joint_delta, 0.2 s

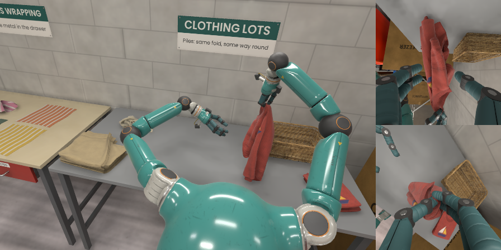R joints 152 46 -72 66 -83 106 -94, 579 -62 404, 41 1 -91, 78 -53 34, 0, tips 0 -7 144, 12 -4 143, -12 5 147. L joints 94 77 -40 99 -46 61 46, 541 99 255, 8 -89 -45, 100 10 -1, 60, tips 0 39 145, 12 -38 147, -12 -38 147. Torso joints 356. Base. Camera -399 9 828, 82 24 -52, 31 -95 4

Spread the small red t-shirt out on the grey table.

R508493501483495507430500t500523486i500487493m500478488 L493497507503507488497499t500500500i500500500m500500500 B500500500
